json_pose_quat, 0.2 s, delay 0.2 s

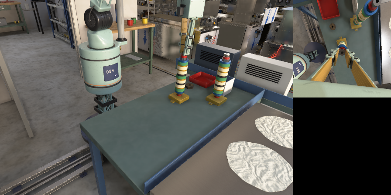R 651 145 306, 0 0 -100, 93 -36 0, 29. Camera 1252 -669 609, -63 58 -52, 67 74 2
{"arm": {"position": [0.651, 0.145, 0.306], "rotation": [0.002, 0.825, 0.565, -0.001], "gripper": 0.029}}

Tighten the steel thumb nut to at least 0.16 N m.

{"arm": {"position": [0.650, 0.144, 0.306], "rotation": [0.002, 0.826, 0.564, -0.001], "gripper": 0.049}}
